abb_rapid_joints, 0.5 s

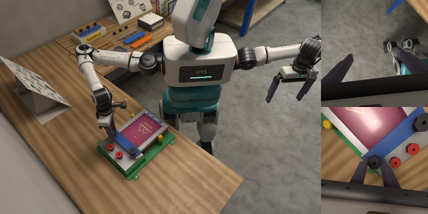R joints 68 106 -67 129 -84 88 121, 271 -440 105, 0 0 -100, 99 -12 0, 37. L joints 156 78 -117 123 123 -115 49, 279 350 289, 0 0 -100, 0 -100 0, 128. Torso joints 377. Base. Camera 932 -223 1026, -66 3 -75, 7 100 -2
T_ROB_R: MoveAbsJ [67.8,106.1,-66.9,129.1,-84.3,87.5,121.3], vmax, fine, tool0;
T_ROB_R: g_MoveTo 36.6;
T_ROB_L: MoveAbsJ [156.4,78.1,-116.9,122.9,123.0,-114.6,49.0], vmax, fine, tool0;
T_ROB_L: g_MoveTo 128.0;
Set_torso [376.9];
Set_base [0.0,0.0,0.0];

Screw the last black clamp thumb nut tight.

T_ROB_R: MoveAbsJ [66.5,106.8,-65.5,129.4,-84.0,86.9,167.4], vmax, fine, tool0;
T_ROB_R: g_MoveTo 48.6;
T_ROB_L: MoveAbsJ [156.6,77.9,-116.8,122.6,123.3,-114.8,49.0], vmax, fine, tool0;
Set_torso [374.8];
Set_base [-0.2,0.0,0.0];
